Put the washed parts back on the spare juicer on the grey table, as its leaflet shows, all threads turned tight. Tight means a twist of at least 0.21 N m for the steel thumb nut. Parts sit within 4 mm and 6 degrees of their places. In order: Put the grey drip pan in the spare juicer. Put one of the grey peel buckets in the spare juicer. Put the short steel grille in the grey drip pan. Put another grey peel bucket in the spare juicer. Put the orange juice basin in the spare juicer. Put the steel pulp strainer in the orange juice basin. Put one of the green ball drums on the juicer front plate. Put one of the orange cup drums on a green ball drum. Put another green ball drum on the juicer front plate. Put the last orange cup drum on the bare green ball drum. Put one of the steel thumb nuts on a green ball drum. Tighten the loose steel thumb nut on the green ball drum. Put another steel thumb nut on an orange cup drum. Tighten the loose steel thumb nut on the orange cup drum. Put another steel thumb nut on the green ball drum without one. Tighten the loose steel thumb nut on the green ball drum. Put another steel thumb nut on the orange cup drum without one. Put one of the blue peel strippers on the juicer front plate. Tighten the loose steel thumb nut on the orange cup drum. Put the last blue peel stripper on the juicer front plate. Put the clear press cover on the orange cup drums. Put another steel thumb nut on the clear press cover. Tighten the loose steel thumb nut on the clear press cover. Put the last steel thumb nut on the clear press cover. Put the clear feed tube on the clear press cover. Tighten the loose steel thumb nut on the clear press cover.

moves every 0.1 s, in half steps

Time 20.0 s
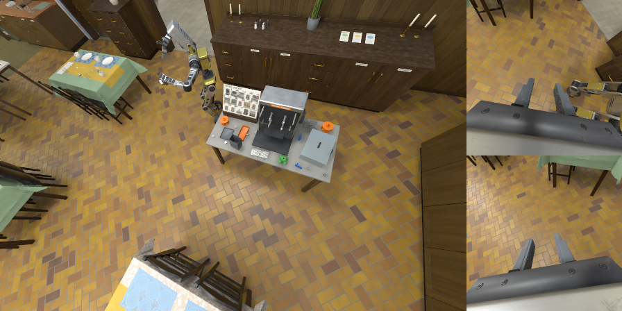C565 R226796737437576485476500597040e283761817 L254809635463576553582500557040e340778579

L500502497 B550503555
B553503558
B556503561
R500500497 B559503564
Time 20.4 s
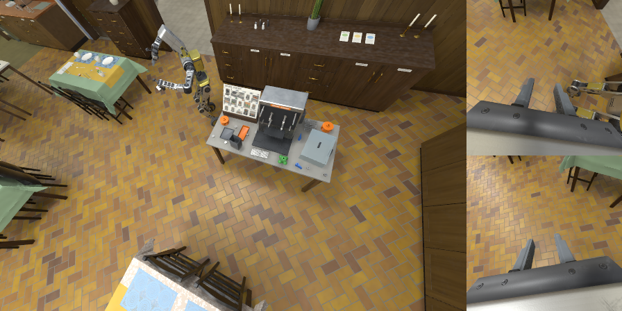C565 R201796706441576474459500591040e243761796 L246809611454576545570500571040e341778572

B561504568
B563504571
L502500499 B566504573
B568505574
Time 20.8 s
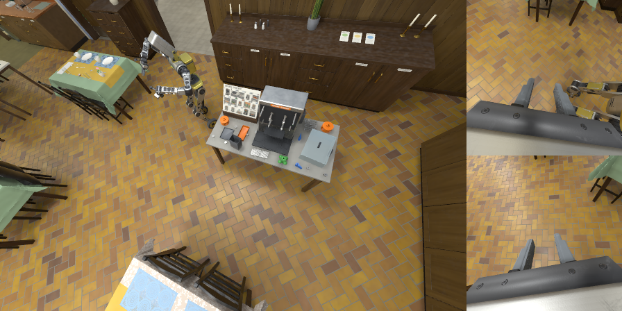C565 R178796664448576461440500580040e200761762 L243809582445576534553500585040e344778565

B569505576
B571505578
B572505579
B573505580
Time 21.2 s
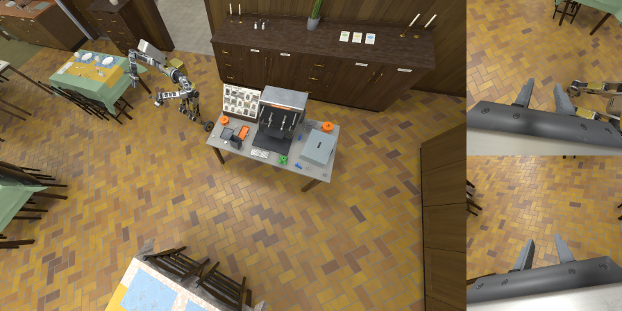C565 R164797614459576450423500563040e163761714 L247809549439576520531500595040e349778557

B573506581
B574506582
B574506582
B574505581
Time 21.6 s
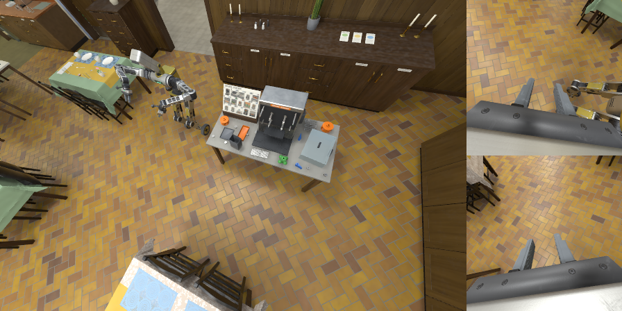C565 R163797559473576441409500542040e137761656 L260809517436576504506500600040e357778551

B573505580
B572505580
B571505579
B570505577
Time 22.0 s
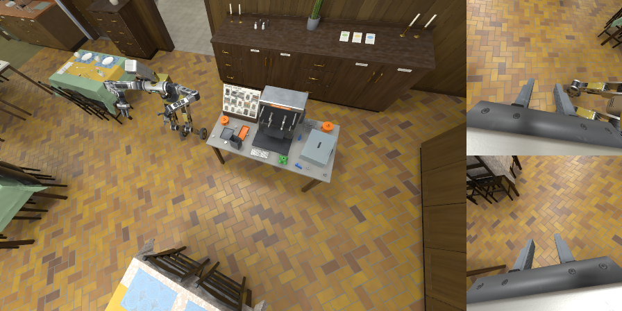C565 R175797507488576437402500519040e126761594 L279809490437576488482500598040e365778546

B569505576
B567505574
B565504572
B563504569
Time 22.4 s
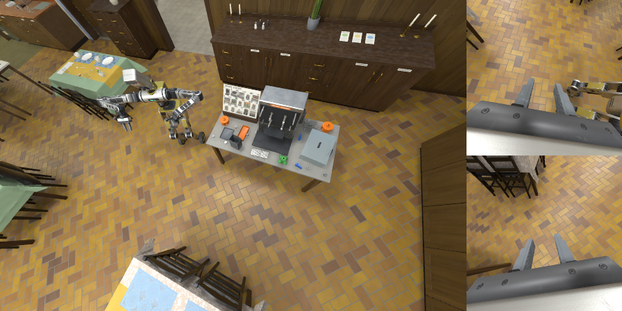C565 R197797463502576436400500496040e130761537 L303809470441576474460500592040e373778544

B561504567
B558503564
B555503560
B552503557
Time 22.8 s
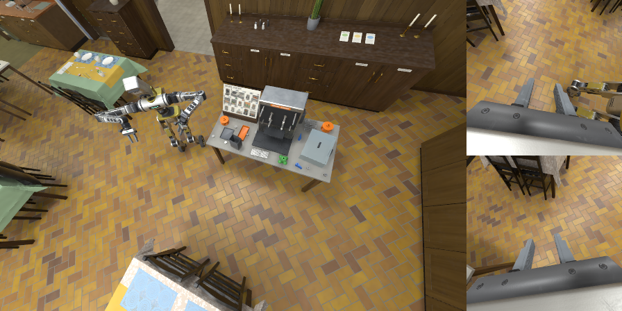C565 R224797430515576437403500477040e144761488 L326809458447576464443500582040e381778544

B548502554
L500500500 B545502550
B541502545
R498500501 B538501541
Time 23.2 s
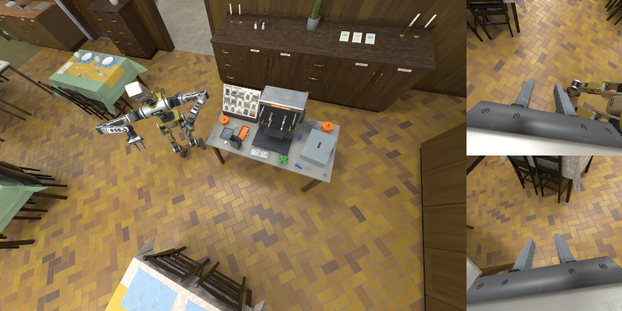C565 R248797409524576440407500463040e161761453 L345809451453576456432500573040e387778545

B534501537
B530501533
B526501529
R498498501 B521500524
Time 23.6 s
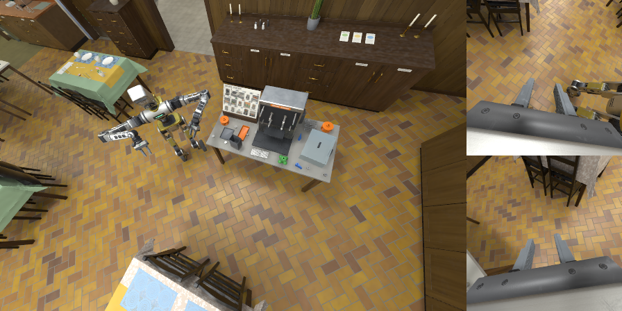C565 R266797397530576443411500454040e176761431 L358809449457576452425500566040e391778546

B517500519
L497500500 B513500514
L499500498 B508500509
B504500504
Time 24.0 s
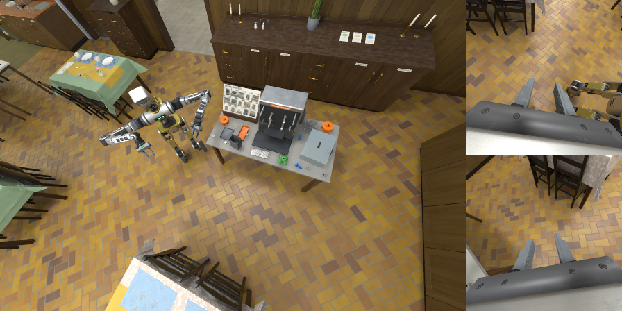C565 R272797393532576444413500450040e183761422 L363809448459576450422500563040e393778546

B503500500
B505500497
B510500495
B516500492
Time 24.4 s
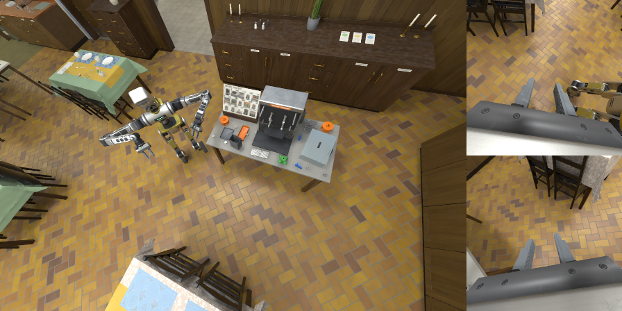C565 R272796391531576443413500451040e183761421 L363809444459576450423500564040e394778543

B521500490
B525500487
B530499485
B535499483
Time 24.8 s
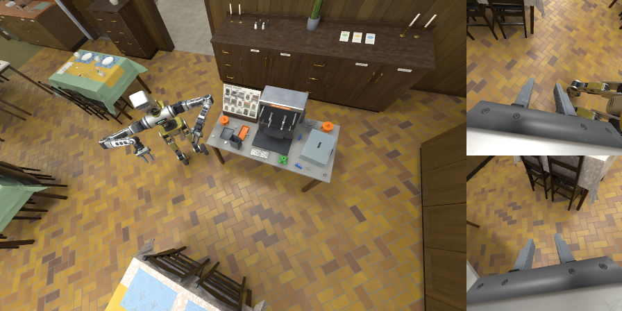C565 R273796380529576442411500455040e185761414 L366809430457576452426500567040e400778528

B539499481
B542500478
R497500500 L499500498500502500500 B546499476
B550499474
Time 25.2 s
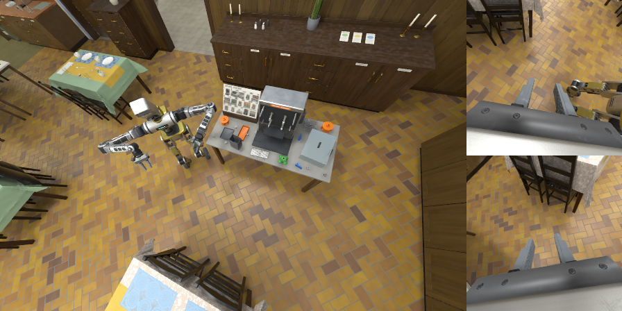C565 R272796362525576440408500461040e186761403 L368809405453576456431500573040e409778503

B554499473
B558499471
B561498470
B563498468
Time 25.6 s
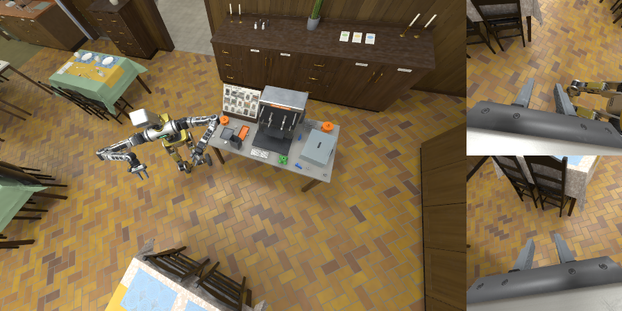C565 R269796339519576438405500470040e188761388 L369809373449576460438500579040e419778467

B565498467
B567498466
B569497465
B571497464
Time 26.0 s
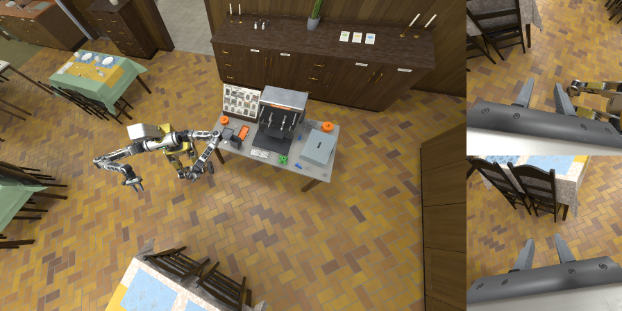C565 R264796313513576437402500480040e188761370 L367809336445576466447500585040e426778425

B572498463
B573498463
B573498463
B574497463
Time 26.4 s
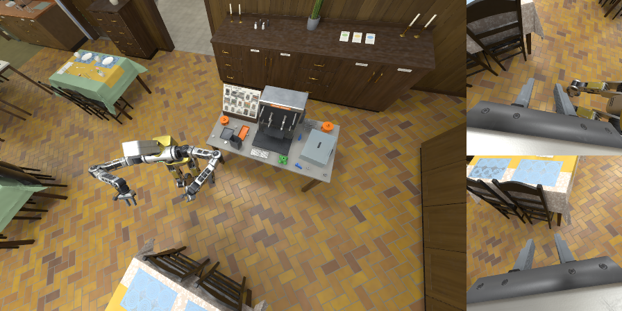C565 R255796285505576436400500492040e186761351 L360809296442576472457500590040e428778378

B574497463
B573497463
B572498463
B571498464
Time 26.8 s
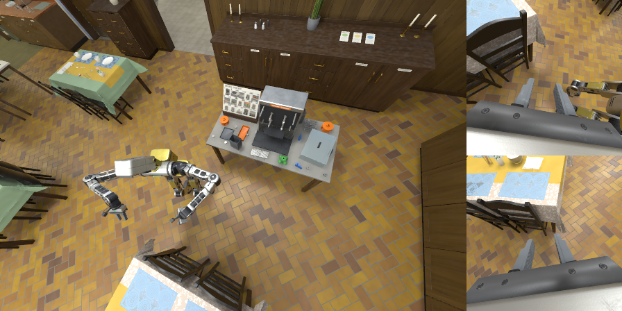C565 R242796259498576435400500503040e182761332 L348809258439576479468500595040e425778331

B569498465
B567498465
B566498466
B564498468
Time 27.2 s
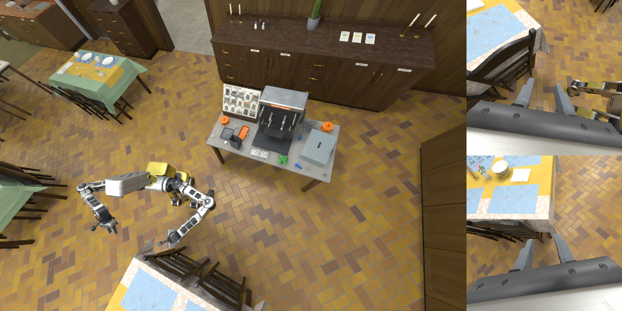C565 R228796236491576436401500514040e176761315 L333809224437576486478500597040e418778288

B561498470
B557498471
B554499472
B551499474
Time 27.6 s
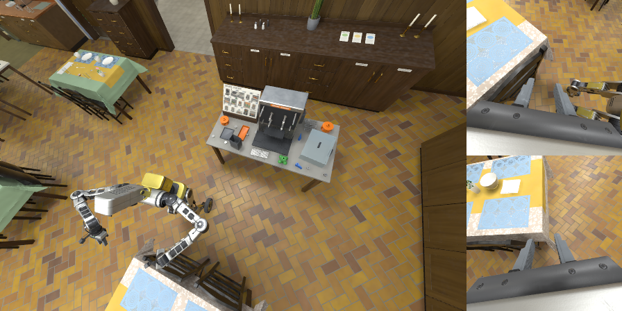C565 R215796218486576437403500522040e169761301 L318809197436577491486500599040e408778252

B547499476
R500500500 B543499478
B539499480
B535499482
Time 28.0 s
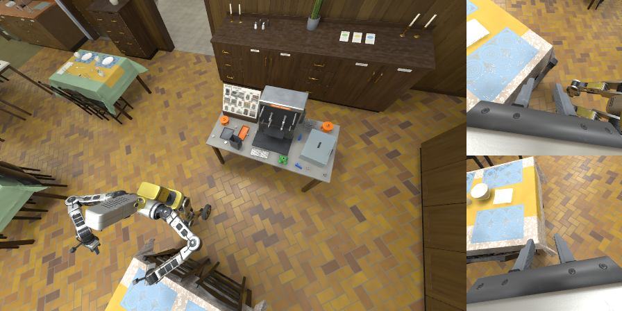C565 R204796205481576438404500529040e163761291 L305809177436576496493500600040e398778226

R502500499 L501500502 B531500485
B526500487
B521500489
B516500492
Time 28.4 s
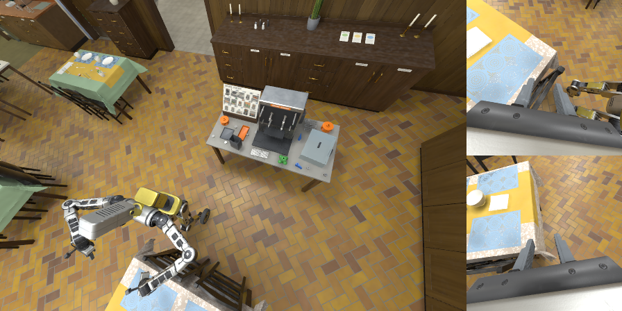C565 R197797198479576439405500532040e160761285 L298809166436576498497500600040e392778210

R500500503 B511500495
B506500497
hold
B501500499
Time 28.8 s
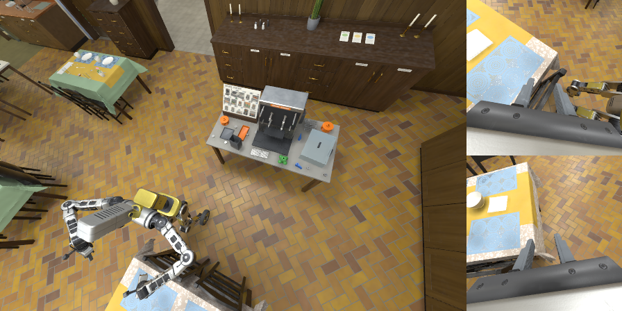C565 R196797197479576439406500533040e159761283 L296809164436576499498500600040e390778206

B502500499
B503500499
B503500499
B504500498
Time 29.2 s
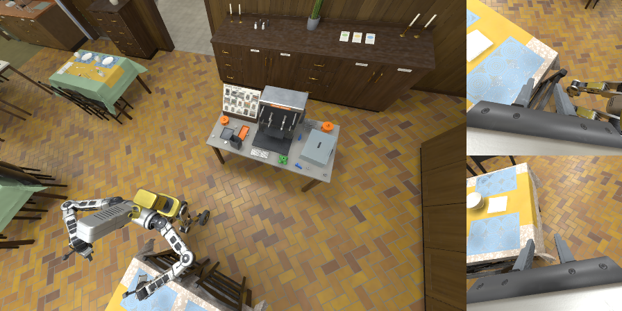C565 R195797196478576439406500533040e158761283 L295809163436576499498500600040e389778205

B505500497
B507500497
B507500496
B507500496
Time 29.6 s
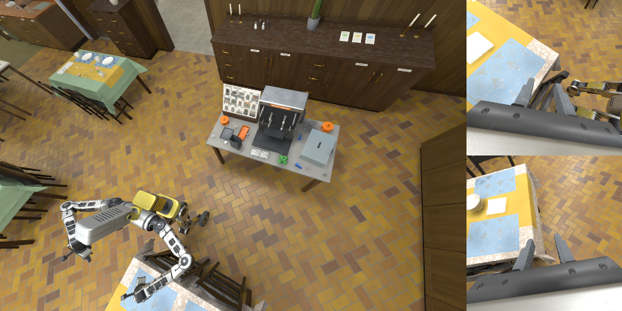C565 R193797194478576439406500534040e157761281 L293809160436576500499500600040e388778201

B508500496
B509500496
B509500495
B509500495
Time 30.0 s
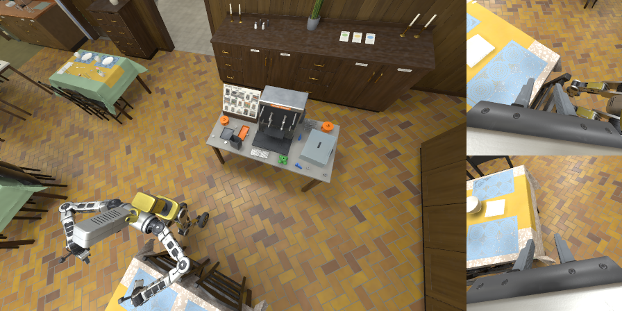C565 R190797192477576440407500536040e156761280 L290809157436576500500500600040e385778196

B510500495
B511500495
B511500495
B510500495
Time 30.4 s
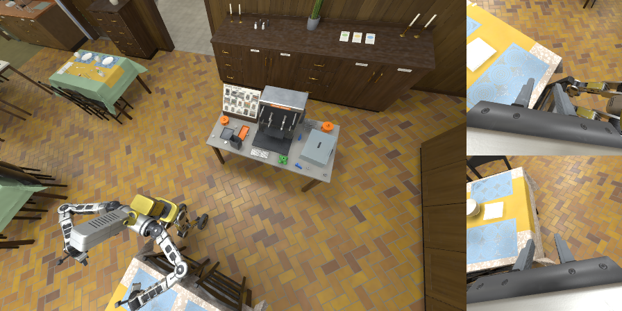C565 R187797189476576440407500537040e154761277 L286809152436576501502500600040e382778190

B510500495
B511500494
B511500494
B510500495
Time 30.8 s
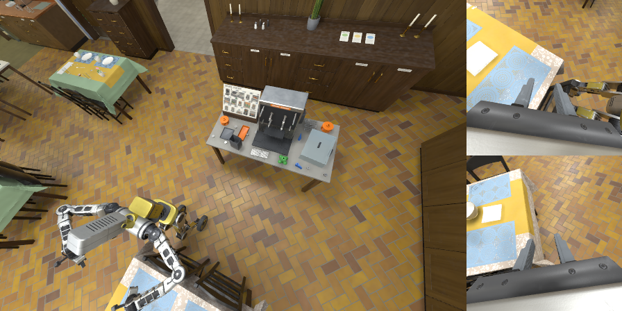C565 R184797186475576440408500539040e153761275 L282809148436576503504500600040e379778184

B510500495
B509500495
B509500495
B509500496
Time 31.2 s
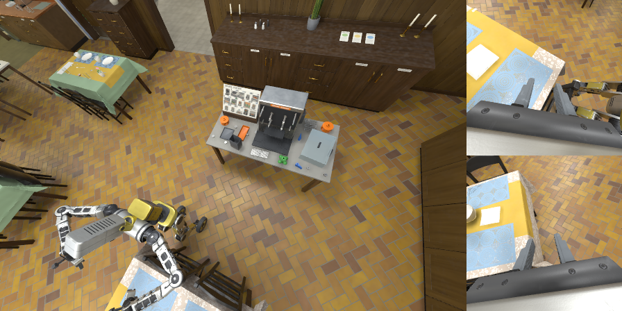C565 R181797184474576441408500540040e151761273 L279809144436576503505500600040e376778179

B508500496
B507500496
B507500497
B506500497
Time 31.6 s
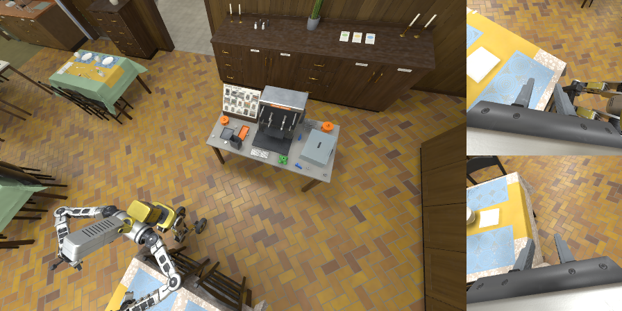C565 R179797182473576441409500541040e150761271 L276809141436576504506500600040e374778175

B505500497
B505500498
B504500498
B503500499
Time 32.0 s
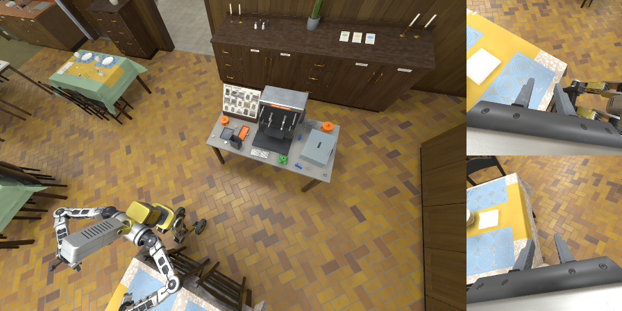C565 R178797181473576441409500542040e149761270 L275809139436576505507500600040e372778172

hold
B501500500
hold
hold
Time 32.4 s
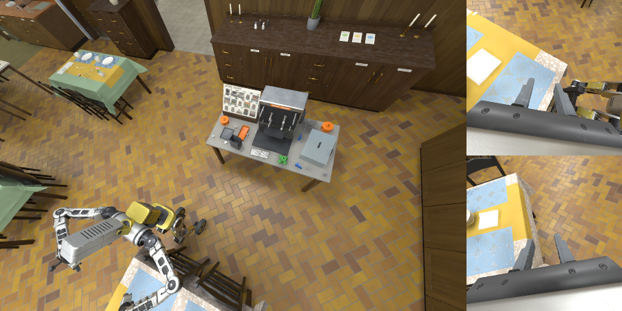C565 R178797181473576441409500542040e149761270 L274809139436576505507500600040e372778171

hold
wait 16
B498500498
B494500493
B488500486
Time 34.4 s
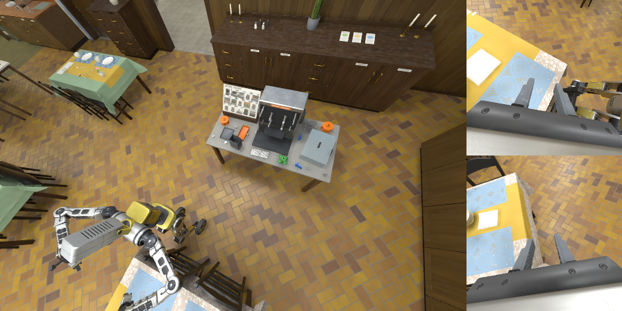C565 R177797182472576442410500543040e150761272 L274809140436576505508500600040e372778171

B482500479
B476501473
R500500503 B471501467
B466501461
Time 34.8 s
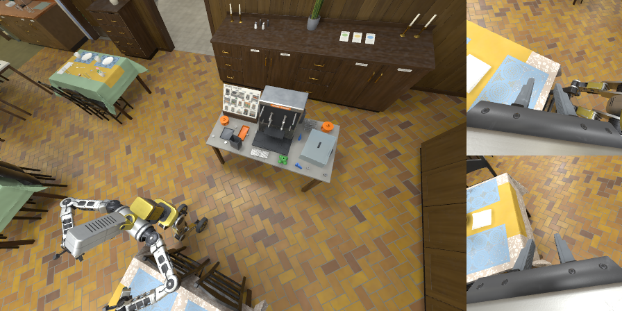C565 R176797199468576444413500550040e156761291 L269809149436576510516500599040e369778173

L498500501 B461501455
B456502450
R501498502 B452503445
R501498502 B448503440
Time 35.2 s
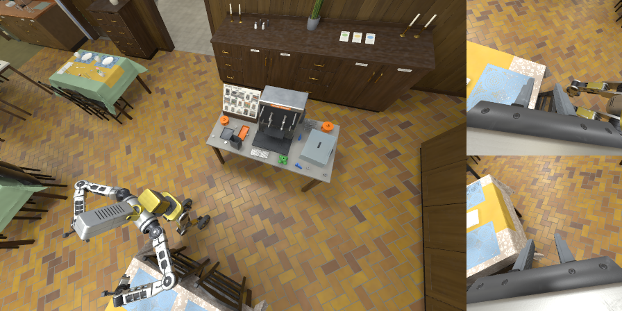C565 R177797232460576449422500562040e171762326 L261809168439577520531500595040e364778176

L500498500 B444503436
B441504432
B438504428
B435505425
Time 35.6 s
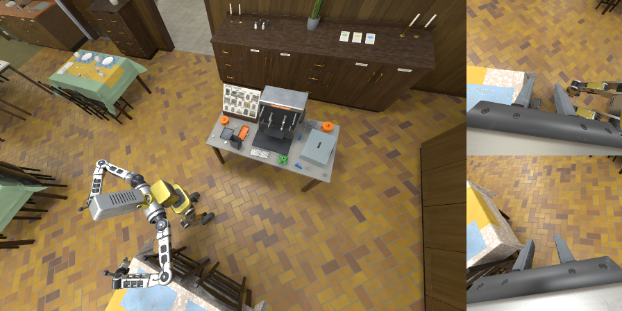C565 R187797275450576459436500577040e201762368 L256809195444576532550500587040e358778182

R501500502 L501500502 B432505422
L501500502 B430505420
B429505418
R500500500 B429506417
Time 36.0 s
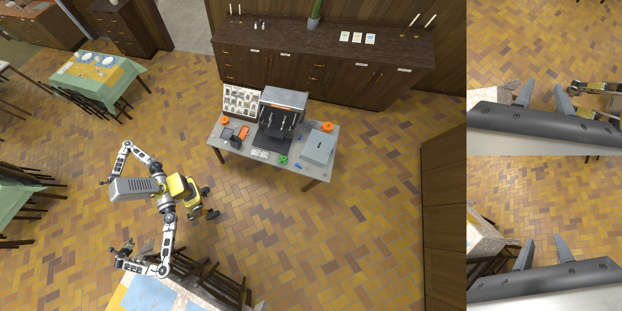C565 R210797323442576472457500590040e246762409 L257809228454577545569500572040e353778190

B428506417
B428505417
B428505417
B429506418
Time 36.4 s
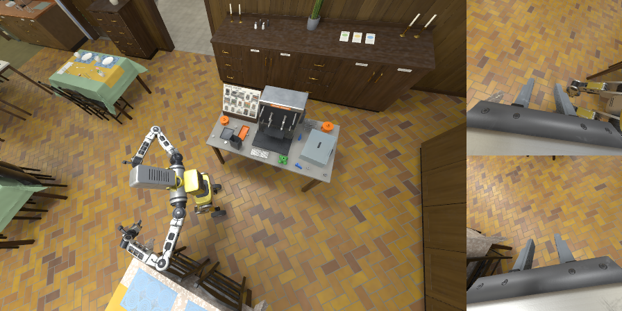C565 R246797364436576488482500598040e302762439 L267809261467577555586500552040e350778200

B430505419
B432505421
B434505424
B436504427
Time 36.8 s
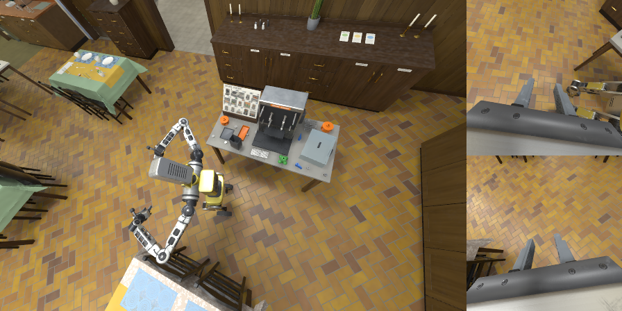C565 R288797394435576504506500600040e361762453 L284809289481577561596500530040e349778209

B439504430
B443503434
B447503439
B451503443
